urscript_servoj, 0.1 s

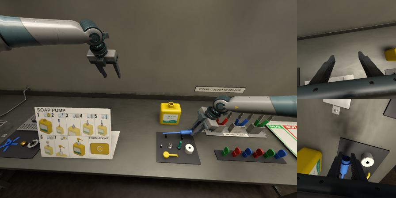R joints 97 53 -121 107 -82 49 -48, 571 -259 80, 4 31 -95, -99 -9 -7, 26. L joints 121 39 -114 95 93 -69 54, 733 243 378, 42 0 -91, -1 -100 0, 75. Torso joints 765. Base. Camera 142 3 681, 78 3 -63, 4 -100 0
servoj([1.6848, 0.9202, -2.1067, 1.8656, -1.4372, 0.8556, -0.8384]) # right
rq_move(204) # right
servoj([2.1134, 0.6754, -1.9880, 1.6591, 1.6239, -1.2093, 0.9502]) # left
rq_move(106) # left
set_torso([0.765])
set_base([0.000, 0.000, 0.0000])

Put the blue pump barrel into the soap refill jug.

servoj([1.7565, 0.9276, -2.1080, 1.9413, -1.5259, 0.9051, -0.8901]) # right
rq_move(219) # right
set_base([0.000, 0.000, -0.0002])
